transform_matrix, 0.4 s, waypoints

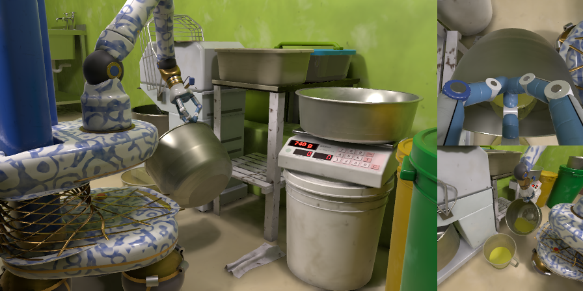R 406 38 497, 1 -61 -80, -87 39 -31, 2, tips 0 -9 143, 5 0 140, -11 7 149. Camera -413 -1027 769, 64 72 -26, 75 -66 1
matrix: -0.493 -0.870 0.010 0.406 -0.695 0.387 -0.606 0.038 0.523 -0.305 -0.796 0.497; gripper: 0.002; thumb: 0.000 -0.009 0.143; index: 0.005 0.000 0.140; middle: -0.011 0.007 0.149

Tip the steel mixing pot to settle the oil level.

matrix: -0.493 -0.870 0.009 0.406 -0.689 0.383 -0.615 0.036 0.532 -0.309 -0.788 0.497; gripper: 0.010; thumb: 0.000 0.004 0.134; index: -0.011 -0.006 0.129; middle: 0.020 -0.011 0.124
